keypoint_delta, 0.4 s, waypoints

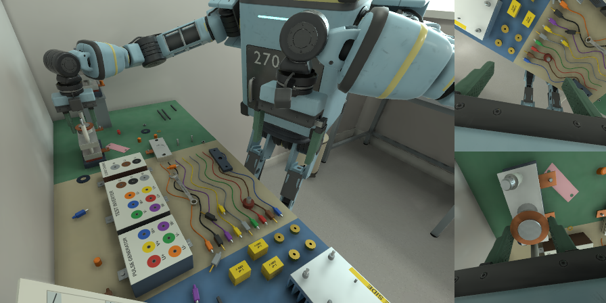R -466 400 702, 1 100 0, 86 -1 51, 55. L 125 261 409, 0 100 0, -78 0 63, 110. Base. Camera 529, 2 56 83, 100 -4 0

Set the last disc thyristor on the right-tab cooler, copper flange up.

R500501501506499504489500494 L500500500 B500500500
